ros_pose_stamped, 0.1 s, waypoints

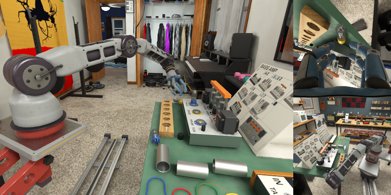R 945 -318 70, -44 -58 -68, 89 -38 -25, 36, tips 18 -26 146, 18 26 146, -18 26 146, -18 -26 146. Camera -29 -609 391, 83 44 -34, 47 -88 1
pose: {position: {x: 0.9452, y: -0.3182, z: 0.0699}, orientation: {x: 0.739, y: 0.543, z: -0.382, w: 0.114}}
gripper: {position: 0.0357}
thumb: {thumb_x: 0.0181, thumb_y: -0.0257, thumb_z: 0.1461}
index: {index_x: 0.0184, index_y: 0.0260, index_z: 0.1463}
middle: {middle_x: -0.0184, middle_y: 0.0259, middle_z: 0.1464}
ring: {ring_x: -0.0184, ring_y: -0.0258, ring_z: 0.1463}

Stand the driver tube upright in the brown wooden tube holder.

pose: {position: {x: 0.9324, y: -0.3247, z: 0.0368}, orientation: {x: 0.739, y: 0.543, z: -0.382, w: 0.113}}
gripper: {position: 0.0359}
index: {index_x: 0.0184, index_y: 0.0255, index_z: 0.1464}
middle: {middle_x: -0.0184, middle_y: 0.0265, middle_z: 0.1466}
ring: {ring_x: -0.0184, ring_y: -0.0265, ring_z: 0.1465}
